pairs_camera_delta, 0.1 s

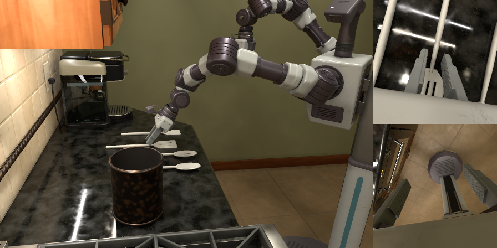R 251 -241 1409, -2 93 37, 59 -29 75, 104. L -157 76 1272, -58 78 21, -17 -37 91, 26. Camera 567, 3 -93 -37

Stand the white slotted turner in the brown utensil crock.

R: position x=+0 y=+0 z=+0 rotation rx=+0.0 ry=+0.0 rz=+0.1 | L: position x=-4 y=+11 z=+4 rotation rx=+0.1 ry=+0.1 rz=+0.7 grip=-26
